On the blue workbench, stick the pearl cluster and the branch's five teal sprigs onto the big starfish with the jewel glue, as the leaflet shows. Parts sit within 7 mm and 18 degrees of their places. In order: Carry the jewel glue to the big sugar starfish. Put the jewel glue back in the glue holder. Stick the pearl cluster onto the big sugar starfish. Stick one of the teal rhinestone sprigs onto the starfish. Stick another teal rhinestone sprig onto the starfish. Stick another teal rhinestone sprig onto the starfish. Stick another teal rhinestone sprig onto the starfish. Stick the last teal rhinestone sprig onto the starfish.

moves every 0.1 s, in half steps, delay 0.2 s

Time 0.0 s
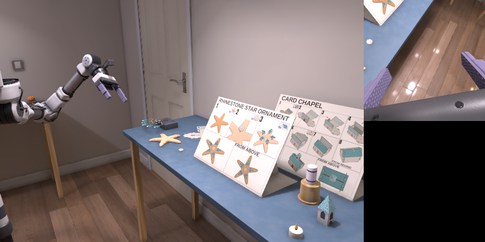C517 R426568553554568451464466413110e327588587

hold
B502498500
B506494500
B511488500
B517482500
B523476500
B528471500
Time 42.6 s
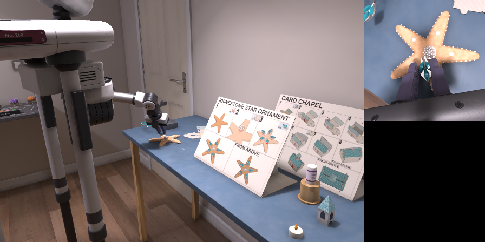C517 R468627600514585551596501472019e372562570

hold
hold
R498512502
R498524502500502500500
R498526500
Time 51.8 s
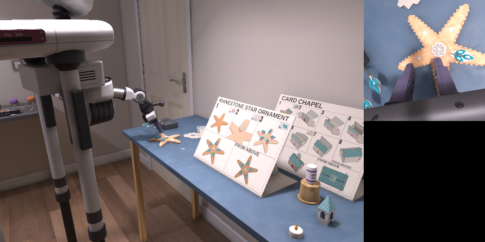C517 R466624616534589529525521406030e366549565

R461478592478460478500e492522499
R457492572469476473500e477544492
R468500547474492476500
R484504522485500485500
hold
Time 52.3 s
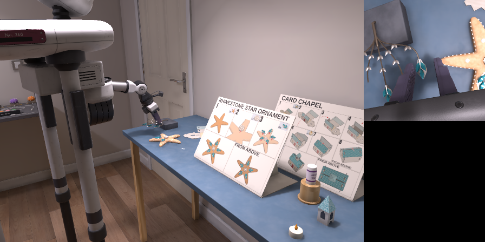C517 R459620636536589526554503416030e367554567

R500500500
hold
R500504500
R500514502500498500500
R500526502
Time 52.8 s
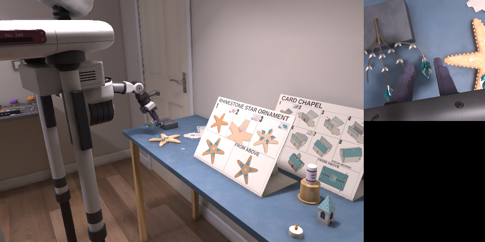C517 R458620636539589524553500415030e366555566

R498532500
R500530500
R500522500
R500516500
hold
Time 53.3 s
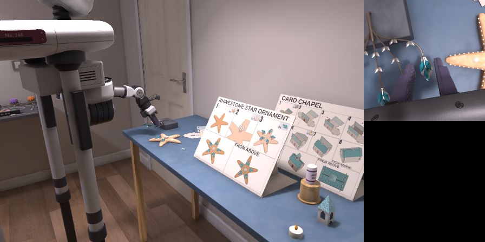C517 R458627637539589524554500416030e367559567

hold
R500500500500498500470
hold
hold
hold
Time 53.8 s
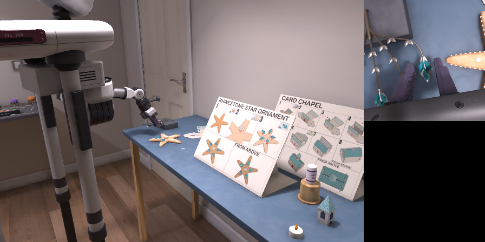C517 R458628637538589525555500416024e367559567

hold
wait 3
R496500496
R491496495
R487478493
R491462491500498500500
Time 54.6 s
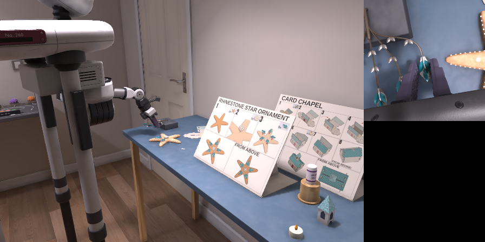C517 R457628636538589525555500416019e366559566

R503464486502482502500
R514474477502462502500
R523484468502446500500
R522488462502438496500
R520494460499432490500
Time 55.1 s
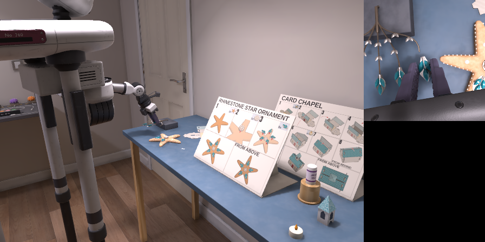C517 R459620631530589534573501432019e366549565

R518498458497432486500
R516504458495432484500
R514506460493432485500
R514508460493432485500
R516510460491432485500
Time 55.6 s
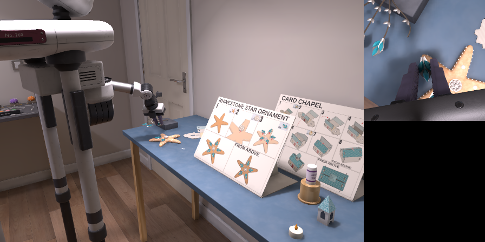C517 R464620620513588546599489492019e371547568

R522512460491430489500
R528514459489430495500
R534516461490432503500
R538518460491432507500
R539520462491436513500
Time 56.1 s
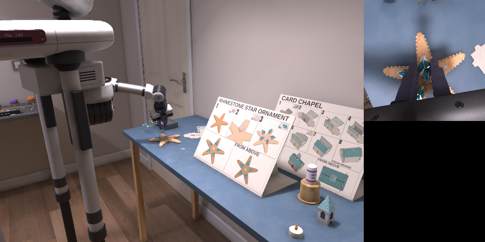C517 R470623610493591542587485547019e386552577

R539522464492442519500
R532518473494456519500
R524514482497468514500
R511508491499484508500
R504502496
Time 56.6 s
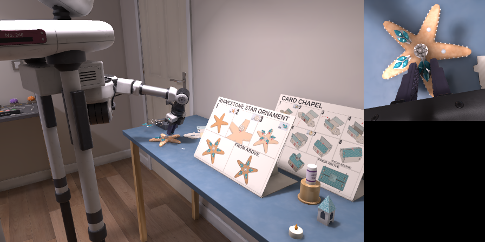C517 R479628602464589527557499582019e412557584

R500500500500500500500
hold
R500502500
R502512500500498498500
R502522500500496498500
R502526500
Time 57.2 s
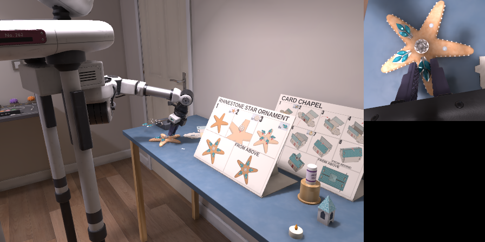C517 R479629602462589525555500583019e414558584

R500522500
R500514500
R500510500500500500511
hold
hold
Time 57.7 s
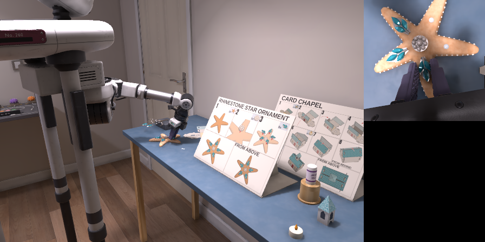C517 R479634602462589525554500584019e415560584

hold
hold
hold
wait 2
R496478504502500498500
R491458511503498492500
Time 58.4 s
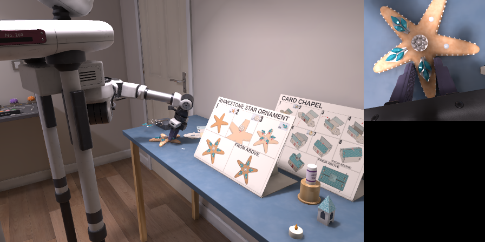C517 R479634602462589525554500584030e415560584

R473452529511496471500
R453458551520492452500
R436464568525482441500
R433472579525474441500
R428476587519462448500
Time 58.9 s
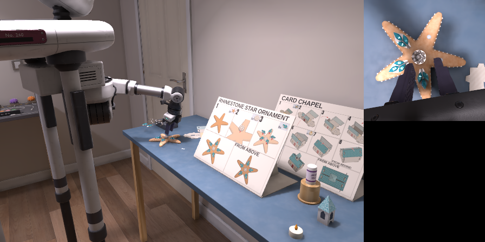C517 R472624610483593533547478585030e390557579

R424480594508450455500
R421482596493440469500
R424484592478438484500
R433492579466440497500
R442500566458444504500
